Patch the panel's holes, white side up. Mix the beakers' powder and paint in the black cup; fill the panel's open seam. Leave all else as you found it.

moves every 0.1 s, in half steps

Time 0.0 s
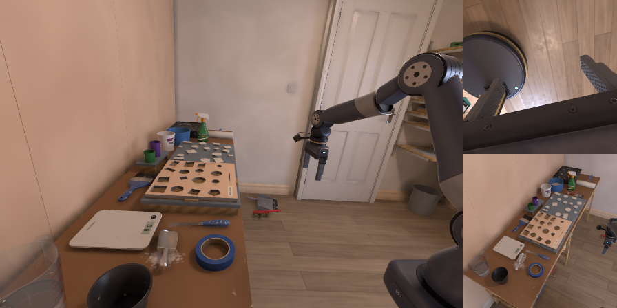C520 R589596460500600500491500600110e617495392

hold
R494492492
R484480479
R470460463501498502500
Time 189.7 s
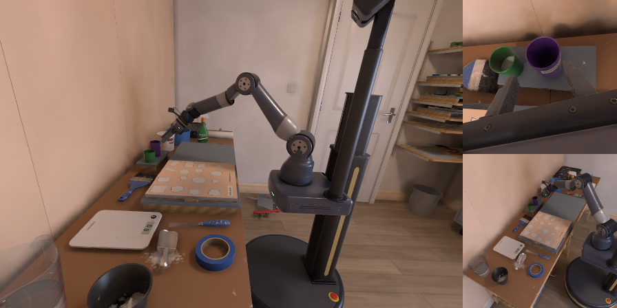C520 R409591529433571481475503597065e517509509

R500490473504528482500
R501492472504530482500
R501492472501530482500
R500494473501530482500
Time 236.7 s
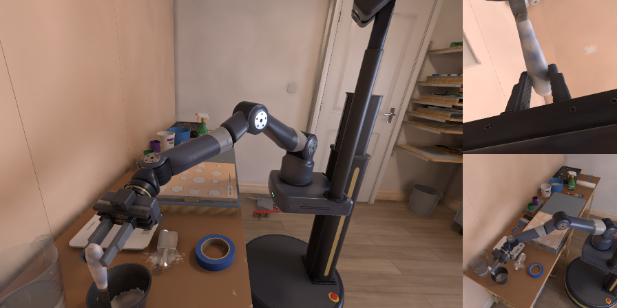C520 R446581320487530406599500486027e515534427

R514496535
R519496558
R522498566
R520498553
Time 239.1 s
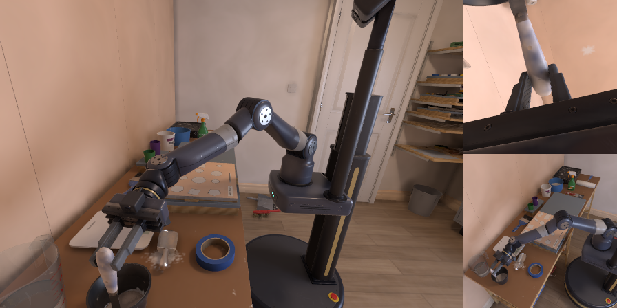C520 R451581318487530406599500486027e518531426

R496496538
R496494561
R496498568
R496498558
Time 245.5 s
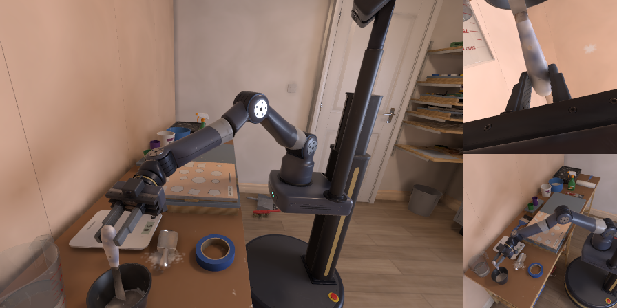C520 R447581332486530406599500486027e516525433

R539500498
R539500476
R529500466
R514496465
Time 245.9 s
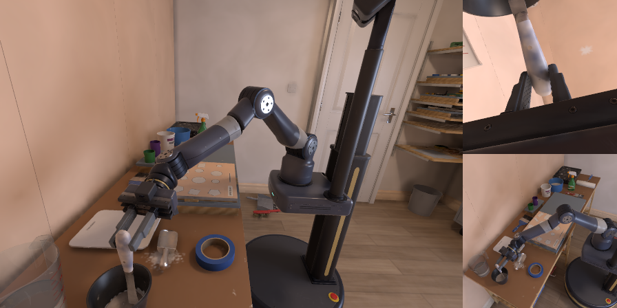C520 R454581328487530406599500486027e519522431

R499496466
R488496467
R475498476
R464498489
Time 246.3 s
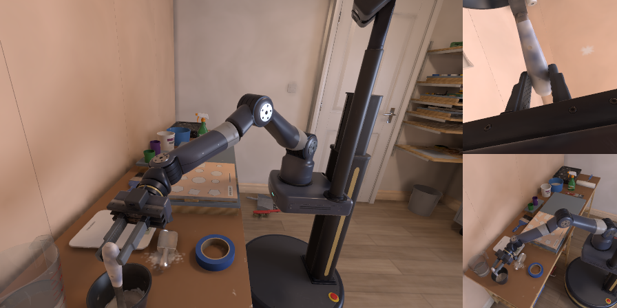C520 R451581321487530406599500486027e518529427

R467496512
R478496531
R491496542
R504496539
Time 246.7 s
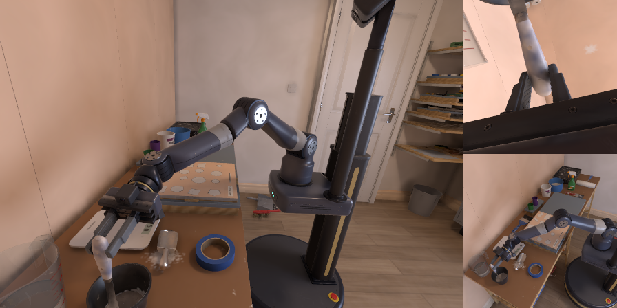C520 R446581326487530406599500486027e515530430

R517496532
R528498524
R528498501
R524498479
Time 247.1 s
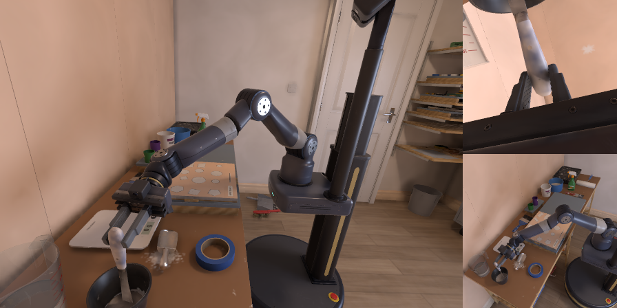C520 R450581330486530406599500486027e518524432

R515498474
R506498478
R496498481
R490498483
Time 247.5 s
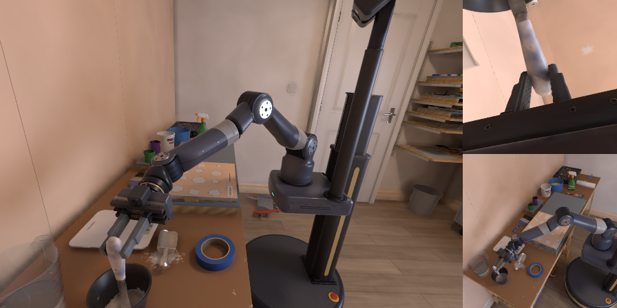C520 R451581324487530406599500486027e518526429

R485496496
R484496512
R488496521
R500498523
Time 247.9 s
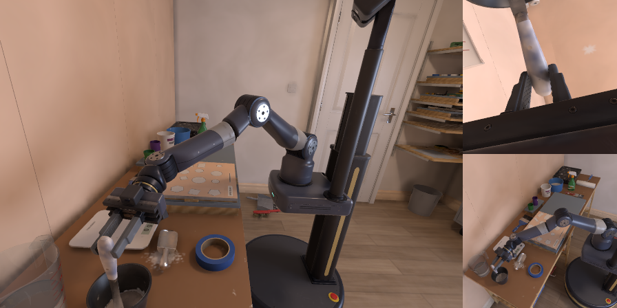C520 R448581325487530406599500486027e516528429

R510496523
R512496523
R509498516
hold
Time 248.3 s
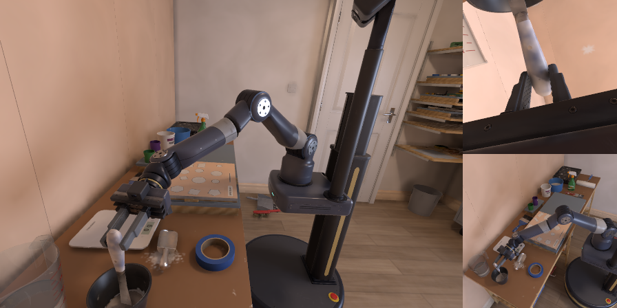C520 R450581329487530406599500486027e517524432

hold
hold
R500496487
R500496473
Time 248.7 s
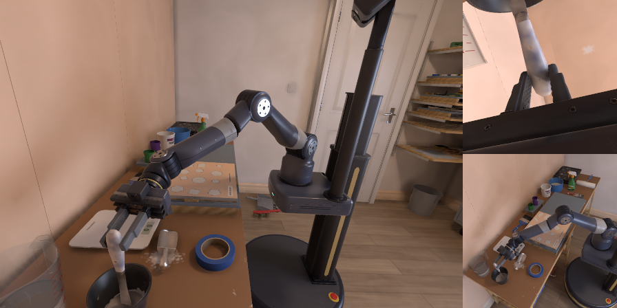C520 R449581328487530406599500486027e517525431

R500498457
R500496453
R498496461
R499496478
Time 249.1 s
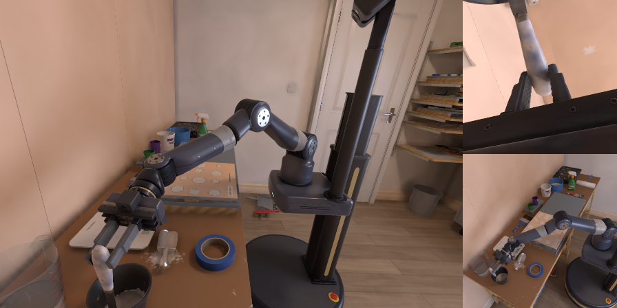C520 R449581319487530406599500486027e517532426

R502496509
R500496537
R498496561
R499498568
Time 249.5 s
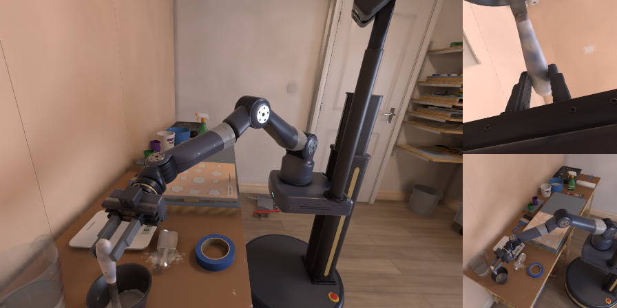C520 R448581325486530406599500486027e517528429

R499498558
R499498536
R498498504
R494496479
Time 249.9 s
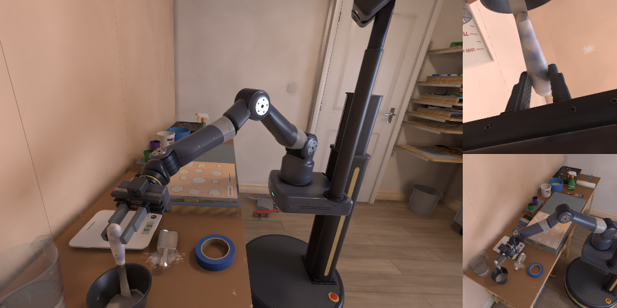C520 R448581332487530406599500486027e516524433

R488498461
R486498455
R488498464
R493496480
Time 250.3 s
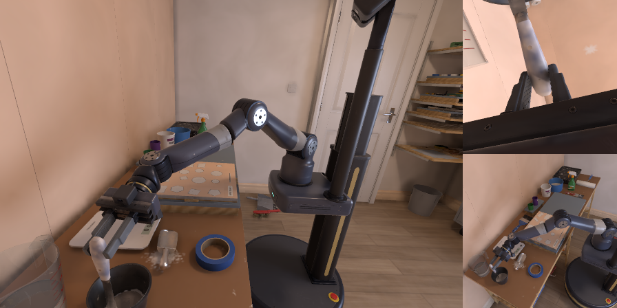C520 R445581324487530406599500486027e514533429

R504496505
R513496528
R518494544
R523496550
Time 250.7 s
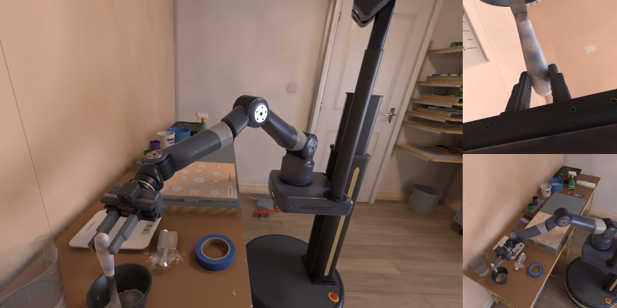C520 R446581328486530406599500486027e516528431

R520498543
R514498525
R509498496
R508498467
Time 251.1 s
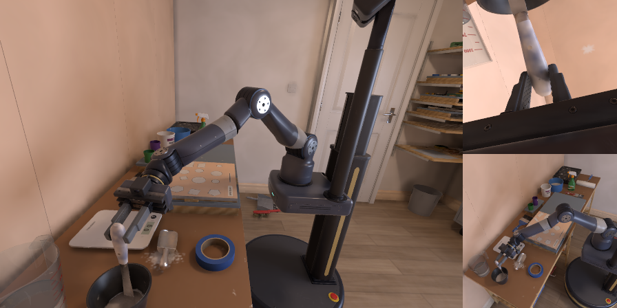C520 R449581333487530406599500486027e517523433

R508500444
R509496436
R508496447
R506496468
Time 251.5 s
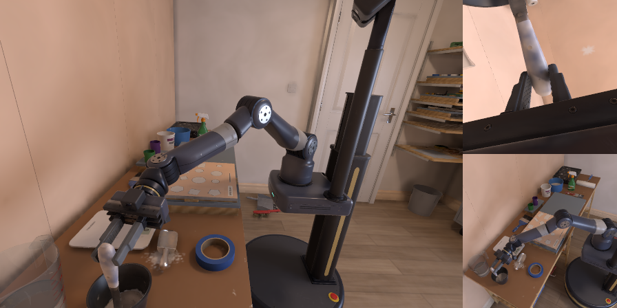C520 R451581320487530406599500486027e518530427

R510496500
R515496526
R518496547
R521498552
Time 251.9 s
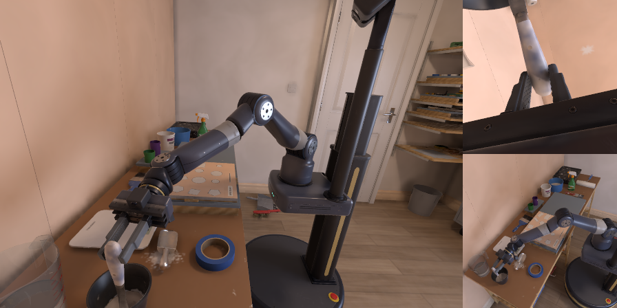C520 R453581324486530406599500486027e519525429

R518498541
R512498526
R501498502
R494496479
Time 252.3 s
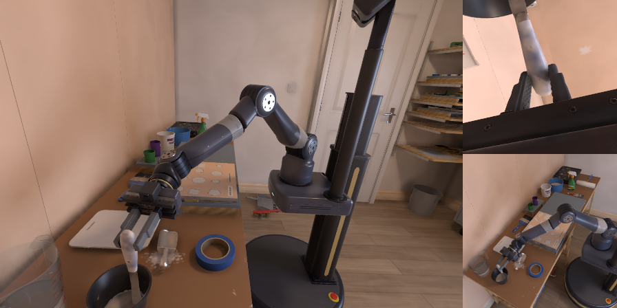C520 R455581329487530406599500486027e520521431

R490498460
R486498455
R488496464
R493496480
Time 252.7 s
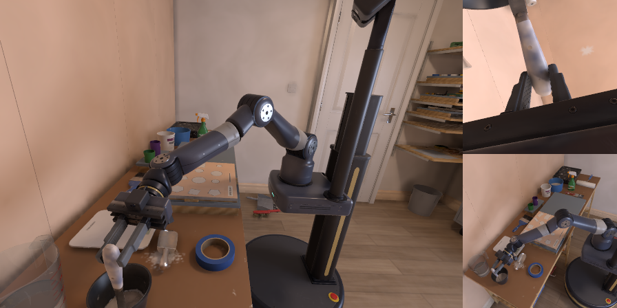C520 R452581320487530406599500486027e519528427

R497496510
R499496536
R499496558
R500498570
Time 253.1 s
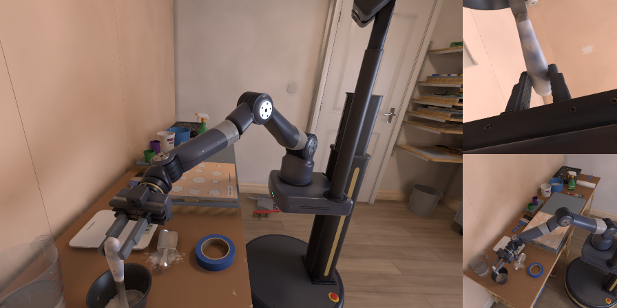C520 R452581326486530406599500486027e518525430

R500498560
R501498534
R494498499
R489496468
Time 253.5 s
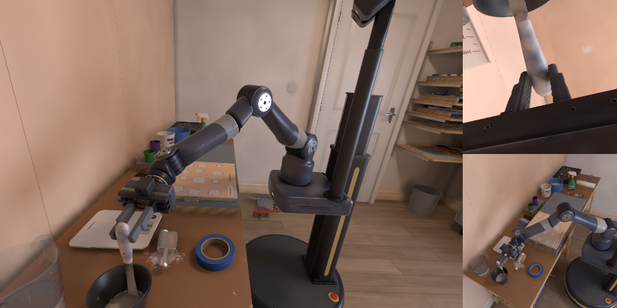C520 R451581333487530406599500486027e518522434

R486498445
R485498436
R486496448
R492496469
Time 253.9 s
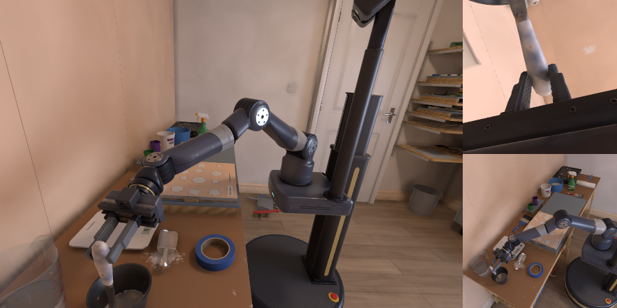C520 R447581321487531406599500486027e516532427

R501496504
R512496536
R517494560
R520498567
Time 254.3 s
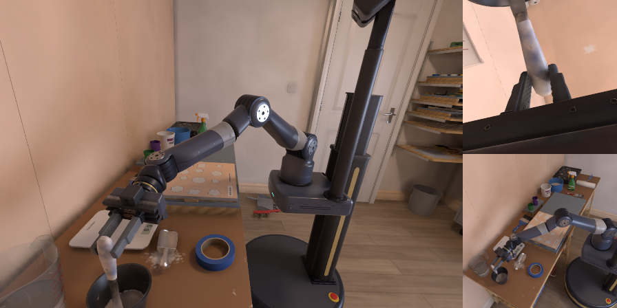C520 R448581326486530406599500486027e517527430

R519498556
R512498536
R507498520
hold
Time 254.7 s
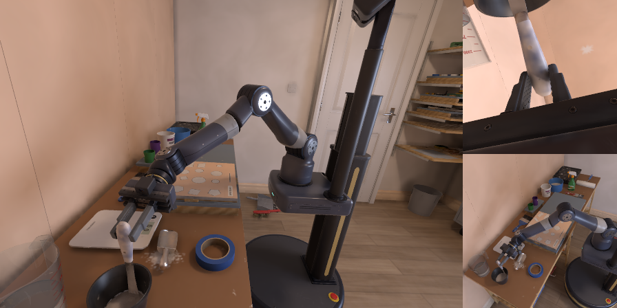C520 R451581335487530406599500486027e518520434

hold
hold
hold
R502490499
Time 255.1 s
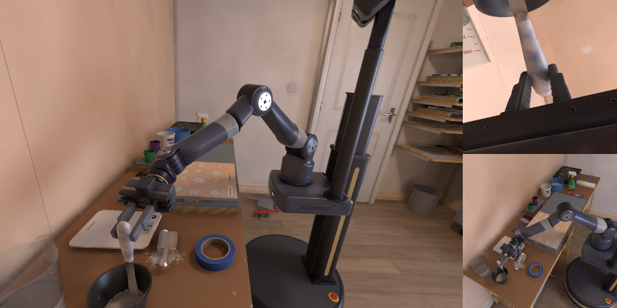C520 R451581335487530406599500486027e518520434

R501478494
R500460487
R500446480
R499440478
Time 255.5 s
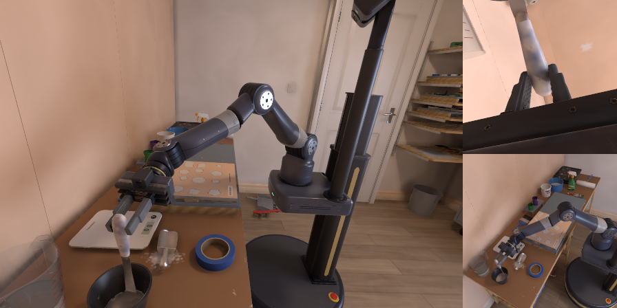C520 R451573332487530406599500486027e519519434

R499438478
R499434478
R503438488
R520456530500498500500
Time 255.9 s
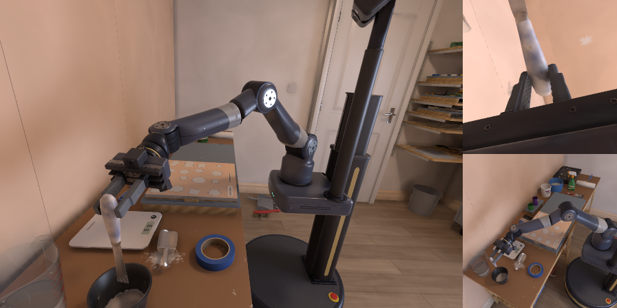C520 R450560327487530406599500486027e522517434

R539476576503496500500
R549484598504496499500
R551488602507496500500
R550490600507494500500
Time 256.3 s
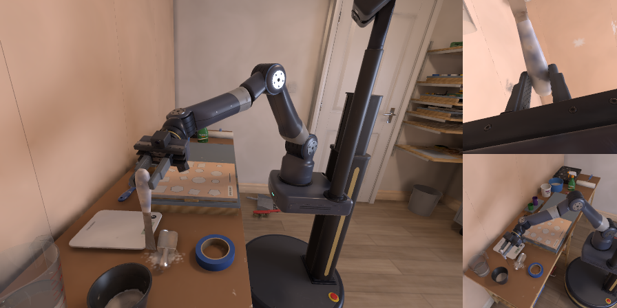C520 R459556346489533406599500488027e530501445

R551488599507494500500
R550490600506494501500
R550494600506494501500
R550496600506494498500
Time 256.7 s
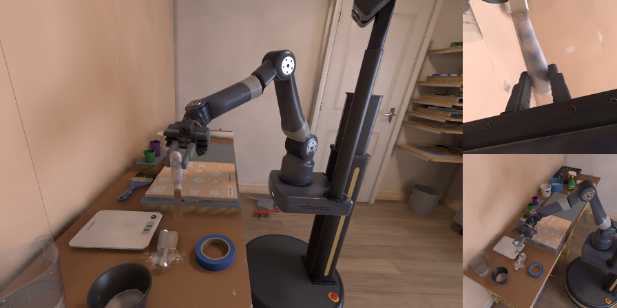C520 R470554367492537407600501492027e539490458

R551498602506494498500
R550502600507494500500
R550504600507496500500
R549506598506496501500
